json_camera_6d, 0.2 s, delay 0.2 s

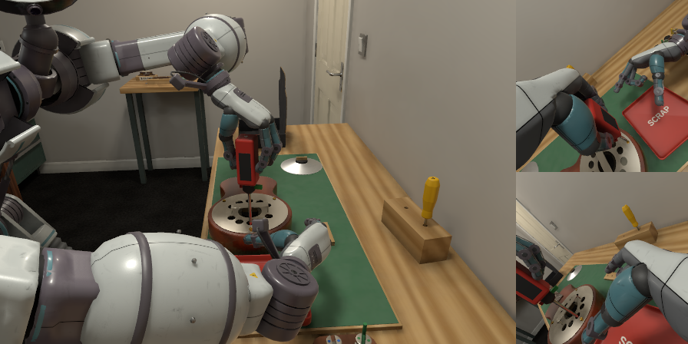R 49 120 760, -38 -5 92, 91 -19 37, 80, tips 22 -10 153, 22 126 154, 9 54 93. L -19 -21 816, 1 91 41, -98 -8 20, 36, tips 21 -26 153, 30 -82 154, 6 -83 154. Base. Camera 585, -2 -90 -43
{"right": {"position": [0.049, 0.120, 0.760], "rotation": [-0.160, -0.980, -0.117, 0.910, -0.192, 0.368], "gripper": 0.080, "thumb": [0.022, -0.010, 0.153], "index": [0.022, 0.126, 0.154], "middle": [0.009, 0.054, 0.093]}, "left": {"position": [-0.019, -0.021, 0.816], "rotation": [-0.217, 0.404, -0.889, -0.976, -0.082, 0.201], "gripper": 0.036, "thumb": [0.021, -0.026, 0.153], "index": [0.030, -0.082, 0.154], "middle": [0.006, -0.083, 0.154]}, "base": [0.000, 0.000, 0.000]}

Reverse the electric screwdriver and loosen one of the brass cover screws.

{"right": {"position": [0.048, 0.120, 0.760], "rotation": [-0.160, -0.980, -0.117, 0.910, -0.193, 0.368], "gripper": 0.079, "thumb": [0.022, -0.010, 0.153], "index": [0.022, 0.126, 0.154], "middle": [0.009, 0.054, 0.093]}, "left": {"position": [-0.047, -0.060, 0.856], "rotation": [-0.218, 0.405, -0.888, -0.976, -0.083, 0.201], "gripper": 0.021, "thumb": [0.023, -0.054, 0.146], "index": [0.029, -0.064, 0.150], "middle": [0.006, -0.075, 0.151]}, "base": [0.000, 0.000, 0.000]}
